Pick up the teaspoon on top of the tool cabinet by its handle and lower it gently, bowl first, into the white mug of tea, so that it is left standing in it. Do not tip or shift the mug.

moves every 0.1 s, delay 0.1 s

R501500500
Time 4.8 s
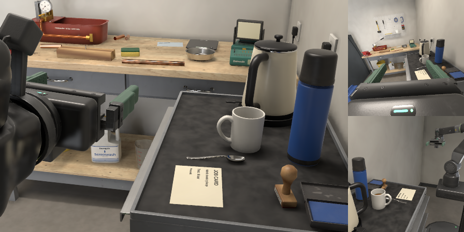C524 R476543366521507597597505478110e392494351

R501501500
R501502499499499501500
R501502499
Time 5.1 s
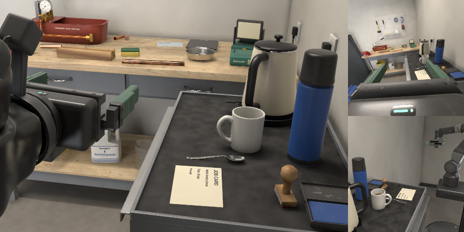C524 R476544366521507597598505479110e393494351

hold
hold
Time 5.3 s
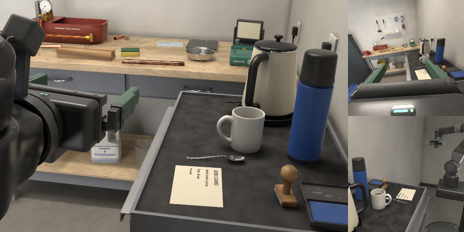C524 R476544366520508598598506479110e393494350

R500501500
R498506500500501498500
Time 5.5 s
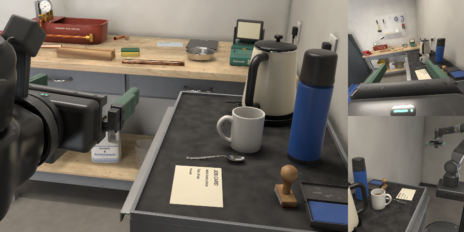C524 R476544366520508598598506479110e393494350

R496513499500502495500
R493523498499503490500
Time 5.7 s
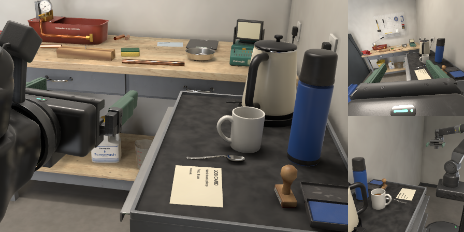C524 R475547366522507597597502478110e393494351

R491532497499504485500
R493534499498502483500
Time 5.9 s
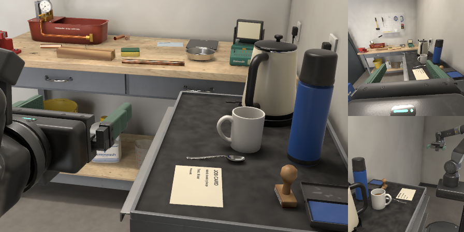C524 R473554365526505597596491475110e397493352

R497531502495500483500
R504526508492496484500
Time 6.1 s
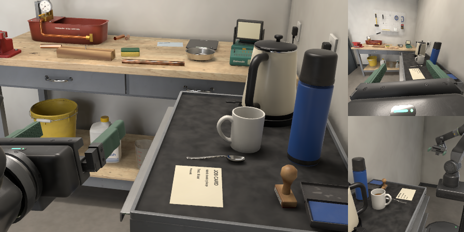C524 R472561365527504596594478475110e404490347

R511521513490493485500
R515518517488492488500
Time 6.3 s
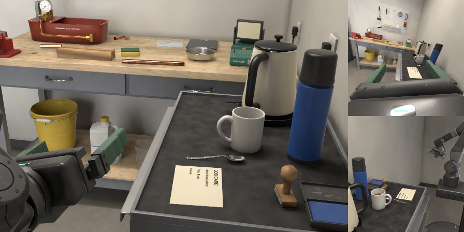C524 R474566368522508597592465482110e409488340

R517515521487492489500
R518511524486492490500
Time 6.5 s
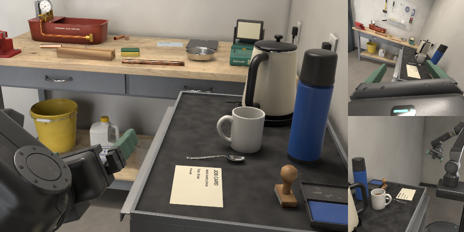C524 R477569373517515597589456491110e411487335

R518509525485492490500
R517506528485492490500
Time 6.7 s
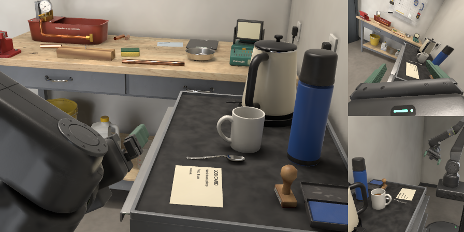C524 R481572379512525596586449502110e411487331

R517503530485493491460
R516502530485493491460
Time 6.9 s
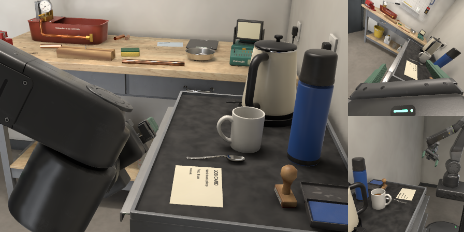C524 R484573386509535593582444513110e411487328

R515501530485493491460
R515501531485494491460
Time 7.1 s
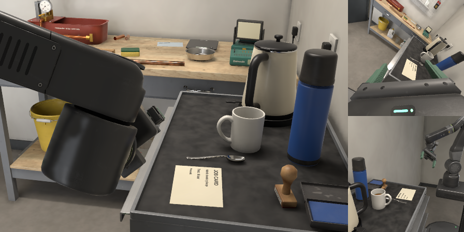C524 R487573392506545589576440525083e413487324

R515502531485494491467
R515502531485494491500
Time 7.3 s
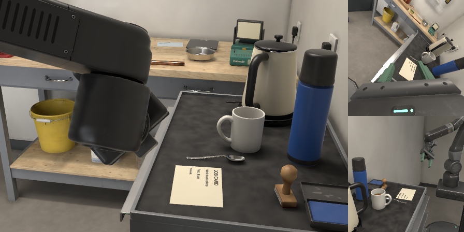C524 R490574400505554584570438535050e417486323

R515502532485494490500
R514503532485495490500
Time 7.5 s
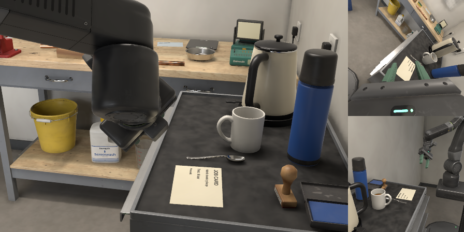C524 R493575407506563577564438546050e421486323

R513504530485495491500
R513506529485495491500
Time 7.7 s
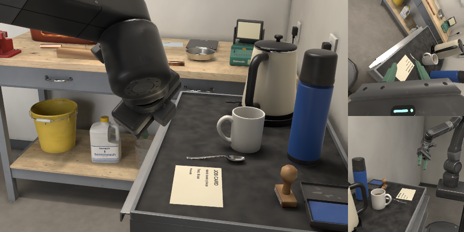C524 R496576414507571570557440556050e426485326

R513508529485495490500
R513510529485495490500
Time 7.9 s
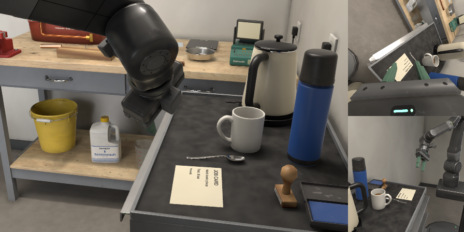C524 R499578420510578562550442565050e431485331

R513511528485495490500
R513512526485495490500
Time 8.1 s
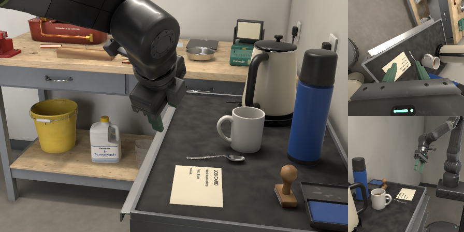C524 R501580427514584553543447573050e436486338

R512513525485495490500
R513515524485496490500
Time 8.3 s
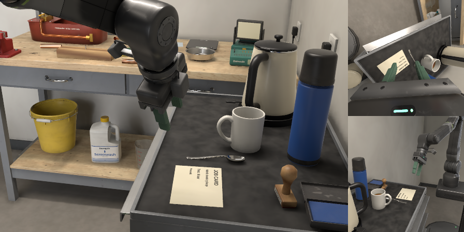C524 R504583433519588543536453580050e440487346

R513517523485496490500
R513518521484495490500
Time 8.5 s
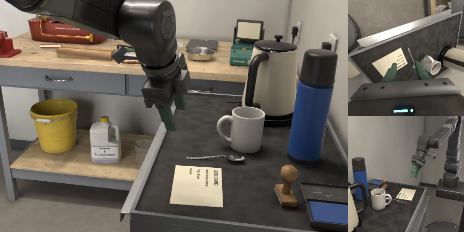C524 R507587439525591534530460587050e443489355

R514520519484495490500
R514521517485496490500
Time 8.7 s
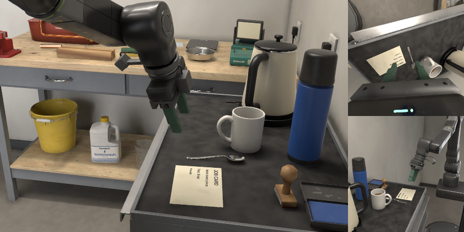C524 R510591443531592523524469592050e445492364

R514522516485496491500
R514523516485496491500
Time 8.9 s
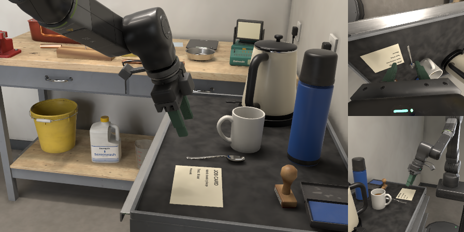C524 R513596447537592513519479596050e448496373

R514523515485496491500
R512520512487496492500
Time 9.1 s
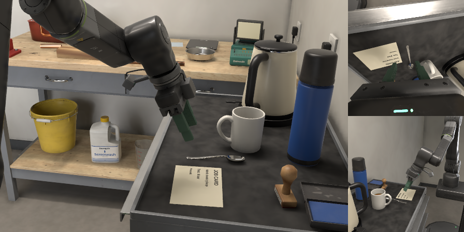C524 R516602451543590504515489598050e450501382

R509517509490497493500
R506512505493498495500
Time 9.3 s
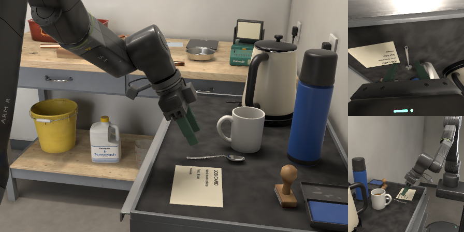C524 R518606453548588498512496599050e451504388

R504507503496498497500
R502502501498499498500
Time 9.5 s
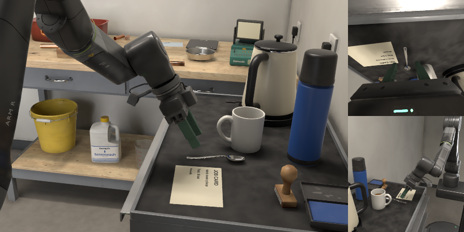C524 R519608454550586495510499599050e452506390

hold
R500499499
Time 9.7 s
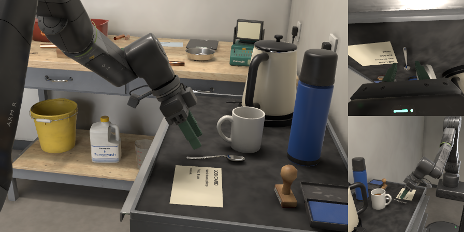C524 R519608455551586495510500599050e452507391

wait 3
R500499498
hold
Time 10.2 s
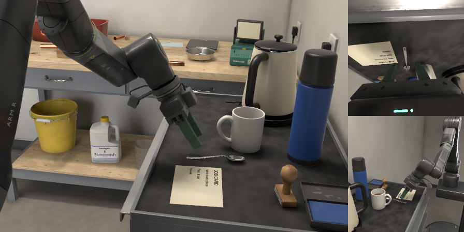C524 R519608454551586495510500599050e452507391

R500499498
hold
hold
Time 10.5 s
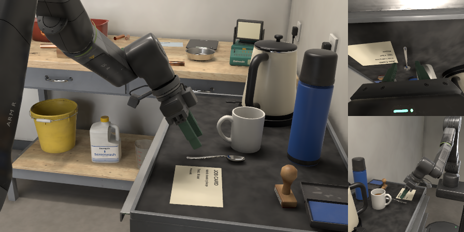C524 R519608454551586495510500599050e452506390

R503503499500500500478
R505508499
R506514499
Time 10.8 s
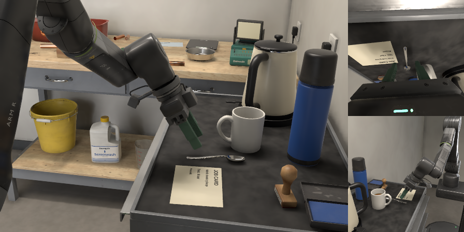C524 R520609454551586495510500599050e453507391

R504517499
R502515499
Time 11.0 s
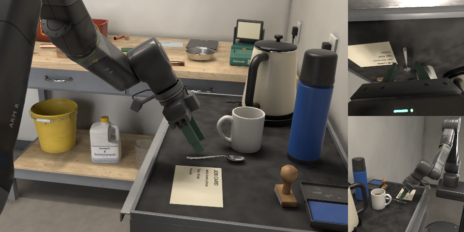C524 R521612454551586495510500599044e454509393

R501510499
R500508499
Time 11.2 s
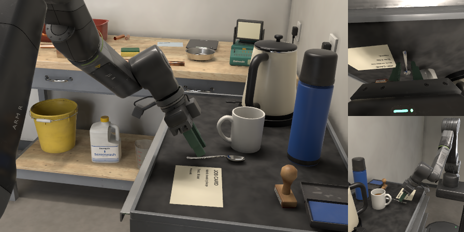C524 R521615454551586495510500599028e454510394

R500506499
R500503499
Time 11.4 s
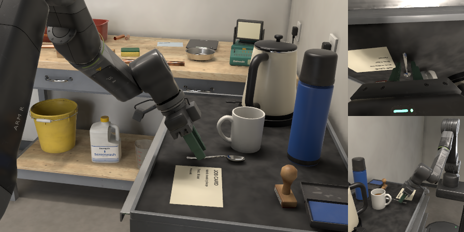C524 R521617454551586495510500599028e455511395

R500501499
hold
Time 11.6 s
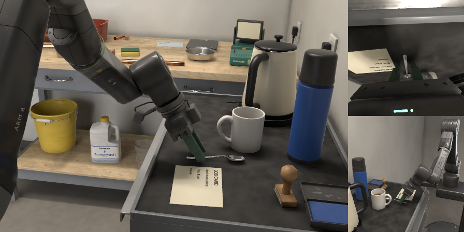C524 R522618454551586495510500599028e455511395

R499500499
hold
hold
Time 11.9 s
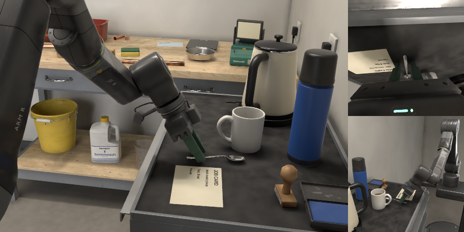C524 R521618454551586495510500599028e455511395

R500499499500500500472
hold
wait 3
